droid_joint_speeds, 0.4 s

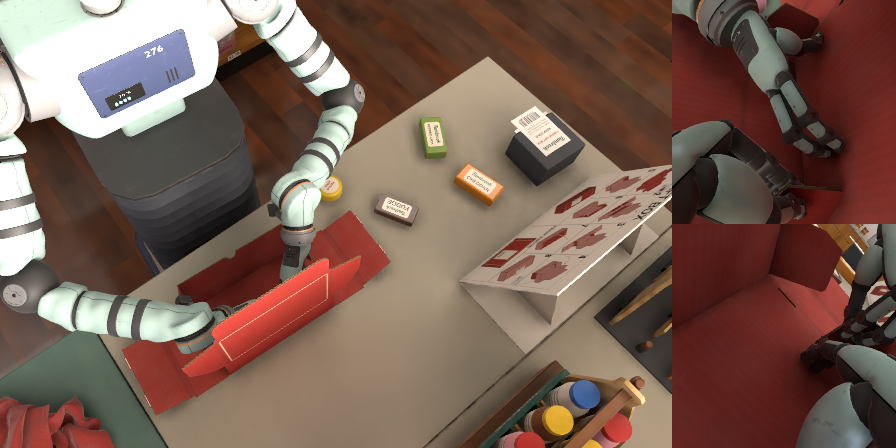R joints 48 30 -51 80 97 -69 -30, 467 -35 -3, 1 2 -100, 2 100 2, 81, tips 12 -31 89, 18 110 90, 3 111 91. L joints 30 30 -40 110 39 -74 16, 479 77 47, 36 16 -92, -57 82 -8, 0, tips 11 -33 104, 18 -42 105, 5 -43 104. Torso joints 255. Base. Camera 830 -90 1123, -36 25 -90, 55 83 1

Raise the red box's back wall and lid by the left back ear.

[0.08, 0.18, 0.08, 0.34, 0.11, -0.21, 0.32, 0.00, 0.001, -0.005, -0.005, 0.000, 0.000, 0.000, 0.002, 0.007, -0.004, -0.02, 0.00, -0.01, 0.00, -0.03, 0.03, -0.01, 1.00, -0.008, 0.000, 0.003, 0.000, -0.003, 0.003, 0.000, 0.000, 0.000, 0.000, 0.000, 0.000, 0.000]
